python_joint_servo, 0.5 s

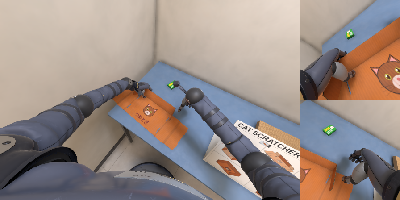R joints 28 20 -48 95 12 -87 81, 520 -100 123, -12 24 -96, 83 -51 -23, 63, tips 15 8 125, 21 85 125, 4 86 126, -13 86 122, -27 88 109. L joints 44 20 -63 41 91 -30 -40, 626 146 18, -4 -16 -99, -81 58 -6, 26, tips 15 -27 124, 21 -72 125, 4 -64 125, -12 -60 122, -28 -62 109. Torso joints 852. Base. Head 12 57. Camera 118 14 770, 53 11 -84, 21 -98 0
right.servo_j([0.496, 0.353, -0.845, 1.650, 0.216, -1.522, 1.418])
right.gripper.move(0.063)
right.move_thumb(0.015, 0.008, 0.125)
right.move_index(0.021, 0.085, 0.125)
right.move_middle(0.004, 0.086, 0.126)
right.move_ring(-0.013, 0.086, 0.122)
right.move_little(-0.027, 0.088, 0.109)
left.servo_j([0.767, 0.356, -1.106, 0.723, 1.595, -0.529, -0.705])
left.gripper.move(0.026)
left.move_thumb(0.015, -0.027, 0.124)
left.move_index(0.021, -0.072, 0.125)
left.move_middle(0.004, -0.064, 0.125)
left.move_ring(-0.012, -0.060, 0.122)
left.move_little(-0.028, -0.062, 0.109)
torso.move(0.852)
base.move(0.000, 0.000, 0.000)
head.move(0.209, 1.000)

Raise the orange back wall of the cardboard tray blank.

right.servo_j([0.491, 0.386, -0.744, 1.612, 0.328, -1.593, 1.478])
right.move_thumb(0.015, 0.008, 0.124)
right.move_little(-0.027, 0.087, 0.109)
left.servo_j([0.706, 0.394, -1.051, 0.784, 1.645, -0.484, -0.798])
left.gripper.move(0.018)
left.move_thumb(0.015, -0.032, 0.124)
left.move_middle(0.004, -0.056, 0.125)
left.move_ring(-0.012, -0.058, 0.122)
left.move_little(-0.028, -0.057, 0.110)
